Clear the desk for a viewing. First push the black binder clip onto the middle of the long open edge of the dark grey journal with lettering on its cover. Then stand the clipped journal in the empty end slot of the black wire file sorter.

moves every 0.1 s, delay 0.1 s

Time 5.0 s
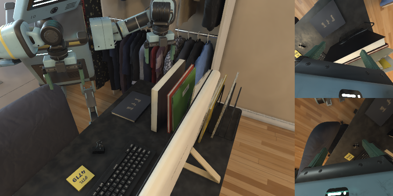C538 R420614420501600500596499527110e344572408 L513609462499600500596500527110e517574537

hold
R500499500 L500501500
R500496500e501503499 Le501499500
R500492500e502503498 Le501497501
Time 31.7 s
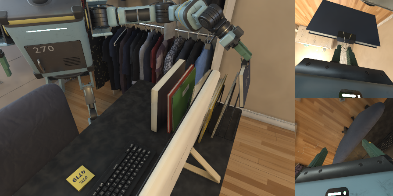C538 R365591399501600500596499527110e290555411 L600592428569561462548500588018e522569515

L508533493503500505500
L507527495502500504500
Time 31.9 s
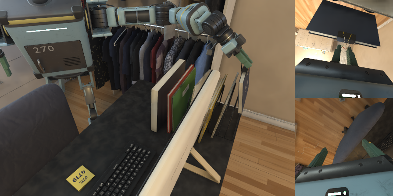C538 R365591399501600500596499527110e290555411 L602601426566566464548500588018e521570510

L504519497502500503500
L501509499
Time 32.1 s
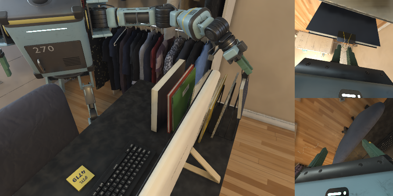C538 R365591399501600500596499527110e290555411 L603604426565567465548500588018e521571507

hold
hold
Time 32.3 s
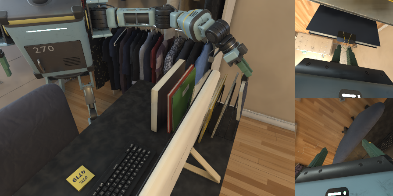C538 R365591399501600500596499527110e290555411 L603605426565567465548499588018e521571507

hold
hold
L501505499500500501500
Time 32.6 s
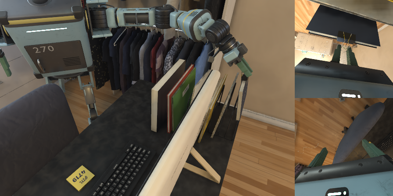C538 R365591399501600500596499527110e290555411 L603605426565567465548499588018e521571507

L503513498501500502500
L504520497502500503500
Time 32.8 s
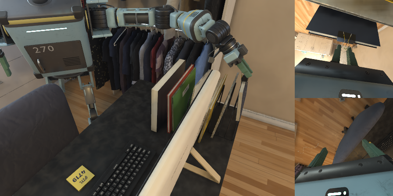C538 R364591399501600500596499527110e290555411 L604608425564569465548500588018e521572505

L504523497502500504500e497504482
L504523497502500504500e495505481
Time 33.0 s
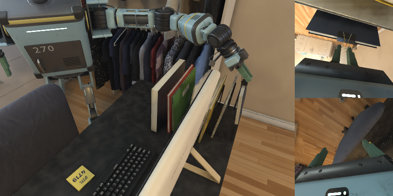C538 R365591399501600500596499527110e290555411 L605615425561572467548500588018e520573501

L504522498502500503500e495507481
L503523499502500503500
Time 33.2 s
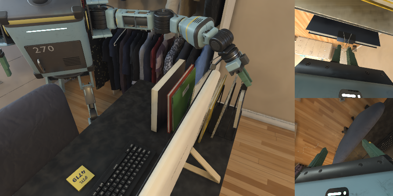C538 R365591399501600500596499527110e290555411 L606619424559574467548500588018e519575497

L502521499
L501520499501500502500
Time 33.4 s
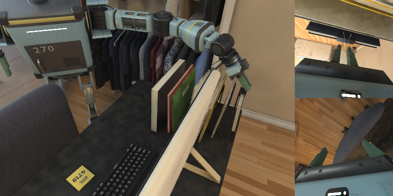C538 R365591399501600500596499527110e290555411 L607624424558575468548500588018e518577494

L500519500
L499516500501500501500
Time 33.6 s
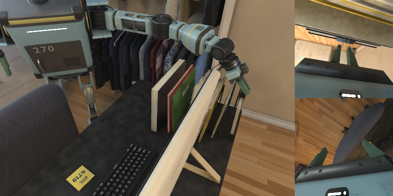C538 R365591399501600500596499527110e290555411 L607628424557576469548500588018e517579491

L500514501
L500511500500500501500
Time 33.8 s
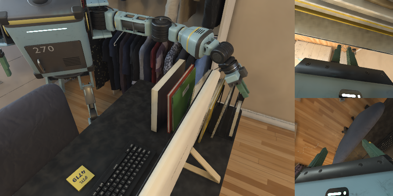C538 R365591399501600500596499527110e290555411 L607632424557576469548500588018e516581489

L500510500
L499507500
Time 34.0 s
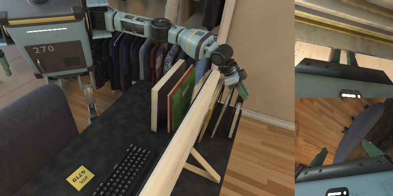C538 R365591399501600500596499527110e290555411 L607634424557576469548500588018e515583488

L500504501
L499503501501500501500
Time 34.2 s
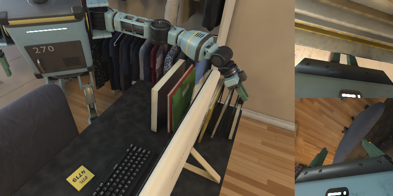C538 R364591399501600500596499527110e290555411 L607635424557576469548500588019e515583487

hold
hold
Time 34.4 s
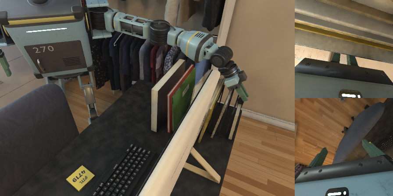C538 R364591399501600500596499527110e290555411 L607635424557576469548500588019e514584486

hold
L498503501501500501521
hold
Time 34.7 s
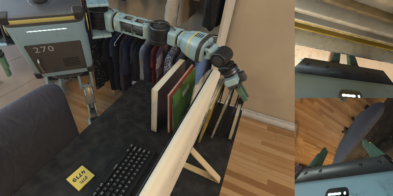C538 R364591399501600500596499527110e290555411 L607635424557576469548500588019e514584486

hold
hold
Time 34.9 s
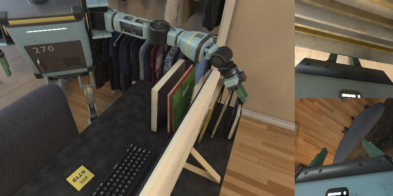C538 R364591399501600500596499527110e290555411 L607635424556577470548500588039e514584486

L499497501
L497492502
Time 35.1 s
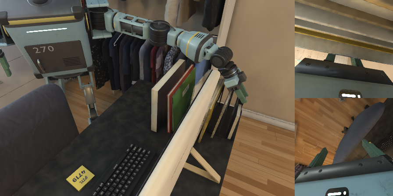C538 R364591399501600500596499527110e290555411 L607635424556577470548500588040e514583487

L494486504
L492482505
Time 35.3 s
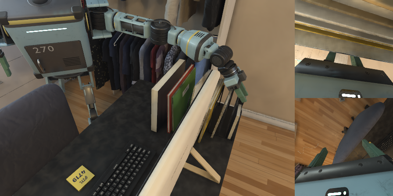C538 R364591399501600500596499527110e290555411 L606633424556577470548500588040e517581492

L489477506500500500506
L487471507
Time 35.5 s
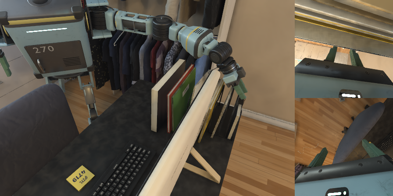C538 R364591399501600500596499527110e290555411 L603627426556577470548500588043e519578498

L485466509500500500512e507483530
L483463509e505482527
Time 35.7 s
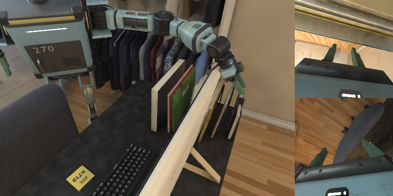C538 R364591399501600500596499527110e290555411 L600620428556577470548500588055e521574505

L484467508500500500504
L488474506
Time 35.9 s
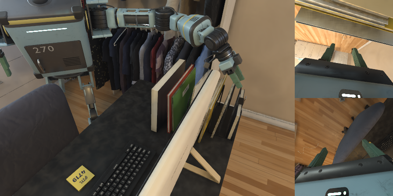C538 R364591399501600500596499527110e290554411 L597614429556577470548500588060e521571510

L493485504
hold
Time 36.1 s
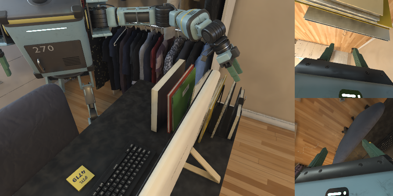C538 R364591399501600500596499527110e290554411 L594609431557577470548500588059e522570512

L500499500
hold
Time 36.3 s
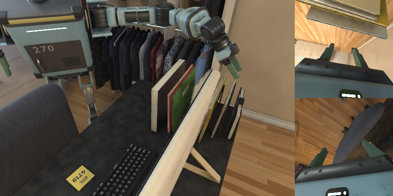C538 R364591399501600500596499527110e290554411 L594608431556577470548500588059e522570513

hold
hold
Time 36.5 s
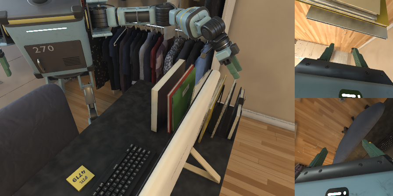C538 R364591399501600500596499527110e290554411 L594608431556577470548500588059e522570513

hold
hold
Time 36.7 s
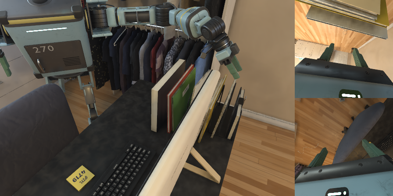C538 R364591399501600500596499527110e290554411 L594608431556577470548500588059e522570512

hold
hold
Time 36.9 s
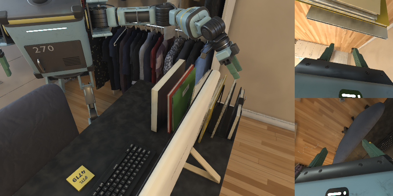C538 R364591399501600500596499527110e290554411 L594608431556577470548500588059e522570512

hold
hold
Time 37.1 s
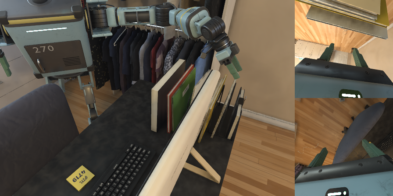C538 R364591399501600500596499527110e290554411 L594608431556577470548500588059e522570512

done
